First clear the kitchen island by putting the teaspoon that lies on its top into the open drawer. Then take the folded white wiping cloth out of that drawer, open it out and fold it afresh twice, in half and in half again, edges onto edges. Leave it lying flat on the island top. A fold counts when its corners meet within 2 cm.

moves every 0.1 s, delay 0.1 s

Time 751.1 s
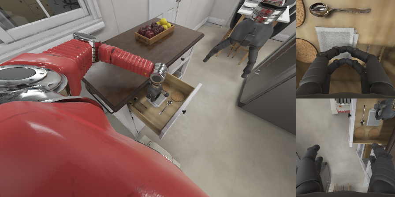C558 R582567333500600500421500561126t518426647i518574647m482574647r482426647e613519258 L514641343495600507434502425000t518507644i518497641m482496643r482505643e438562354

L510479505t500502503i500495505m500498504r500502504
L506487503t500500502i500497504m500499503r500501503
L501495500t500497501i500501502m500503501r500497501
Lt500496500i500503501r500496500
Lt500493497i500509496m500511495r500489495
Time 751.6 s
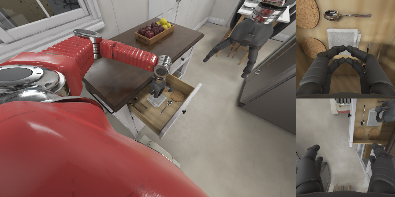C558 R582567333500600500421500561126t518426647i518574647m482574647r482426647e613519258 L517635344495600507434502425000t518508647i518493647m482494647r482508647e441559355

Lt500482490i500525485m500526485r500474485
Li500525485m500526485r500474485
L499500499t500487493i500519489m500521488r500480489
L496503497t500498497i500507495m500508494r500492494
L493506495t500513500i500489500m500489499r500510499
L492507494t500520501i500478502m500478501r500521501
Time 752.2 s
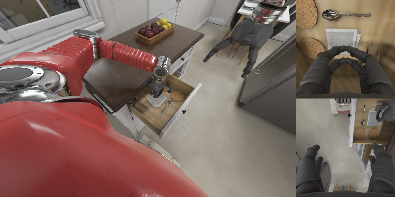C558 R582567333500600500421500561126t518426647i518574647m482574647r482426647e613519258 L516636344495600507434502425000t518507645i518495645m482495646r482506645e441560355

L493508494t500518501i500479502r500520502
L493508495i500487501r500513501
L493507495t500503500m500495500
L493507495i500499500r500501500
L493507495t500499500
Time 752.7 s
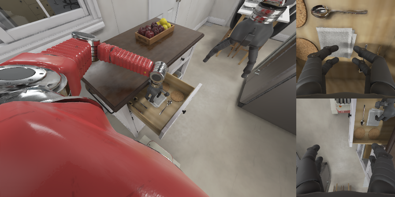C558 R582567333500600500421500561126t518426647i518574647m482574647r482426647e613519258 L512641341495600507434502425037t518527646i518474647m482474647r482526647e438562354

L494508496
L496508497m500501500r500499500
L497508498i500501500
L499508499r500499500
L500508499
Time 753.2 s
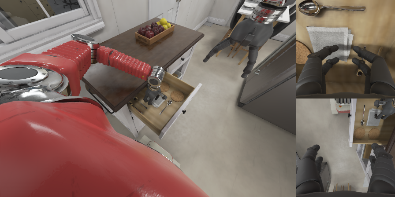C558 R582567333500600500421500561126t518426647i518574647m482574647r482426647e613519258 L510646339494600507434502425036t518526646i518474647m482474647r482526647e436564353

L500506499
hold
hold
L500499501i500501500m500501500
L501500502t500497501i500505500m500504500r500496500
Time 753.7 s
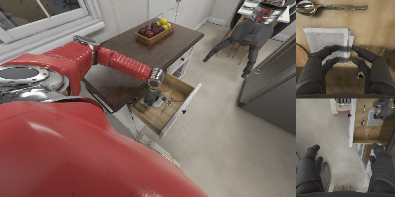C558 R582567333500600500421500561126t518426647i518574647m482574647r482426647e613519258 L510648339495600507434502425035t518526646i518475647m482475647r482525647e437565353

L502499502t500496501i500505500m500505500r500495500
L502499502t500495500i500505500m500505500r500495500
L502499502t500494500i500505500m500505500r500495500
L502499502t500493498i500509498m500508498r500492498
L502499502t500483493i500524490m500524490r500476490
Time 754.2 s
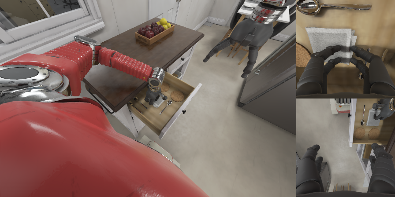C558 R582567333500600500421500561126t518426647i518574647m482574647r482426647e613519258 L511648341495600507434502425021t518519647i518482647m482481647r482519647e438565353

L502499502t500474487i500536479m500536480r500464480
Lt500476487i500533479m500532480r500468480
Lt500482491i500525485m500523487r500477487
Lt500482491i500527484m500524486r500476486
Lt500480489i500529482m500526484r500474484
L500497499t500479489i500530481m500527483r500473483
L500492500
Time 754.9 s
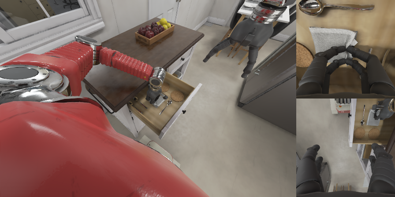C558 R582567333500600500421500561126t518426647i518574647m482574647r482426647e613519258 L512648342495600507434502425000t518508643i518494643m482495642r482505642e438565353

L501486500t500479488i500531480m500528482r500472482
L504480502t500479488
L508476504
L511475505t500478488r500471482
L511477505
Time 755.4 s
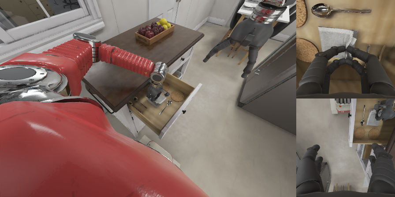C558 R582567333500600500421500561126t518426647i518574647m482574647r482426647e613519258 L514641343495600507434502425000t518508644i518494643m482496642r482505642e439562354

L506486503t500478487i500532479
Lt500478487m500529481r500471481
hold
hold
hold
L499486494501496501500
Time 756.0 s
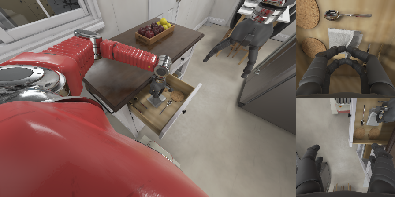C558 R582567333500600500421500561126t518426647i518574647m482574647r482426647e613519258 L517635344495600507434502425000t518508644i518493644m482495642r482505642e441560355

L497470489503490502500
L497456486505486503500
L497447485504482504500
L497439490501478500500e505476505
L498436495499475496500e495472504
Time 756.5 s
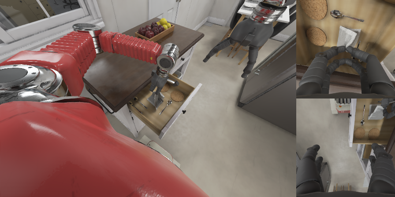C558 R582567333500600500421500561126t518426647i518574647m482574647r482426647e613519258 L516614339488599510454504411000t518508644i518493644m482495642r482505642e444555357

L498434500497473494500
L499435502496474494500
L498434505497473493500
L496437507497473494500
L492436513498471496500
